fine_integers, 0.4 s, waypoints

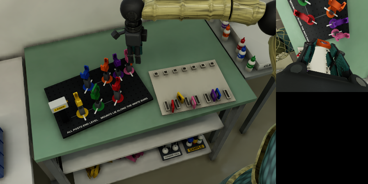R 782 -12 1006, -2 -1 -100, 81 -59 -1, 40. Camera 82 354 1849, 51 -27 -81, -49 -87 -1
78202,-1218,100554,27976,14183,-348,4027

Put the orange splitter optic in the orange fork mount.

84275,6564,100162,28997,11985,-167,3647
